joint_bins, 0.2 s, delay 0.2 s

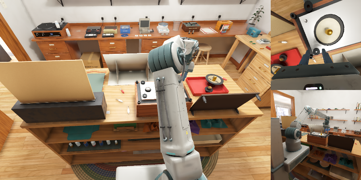R joints -11 48 -48 78 36 70 153, 636 -171 194, 1 0 -100, 22 98 0, 42. Torso joints 601. Base. Head -3 45. Camera 5 146 735, 71 -4 -71, -5 -100 0

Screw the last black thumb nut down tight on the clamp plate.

134 113 145 145 110 115 48 97 128 128 128 128 128 128
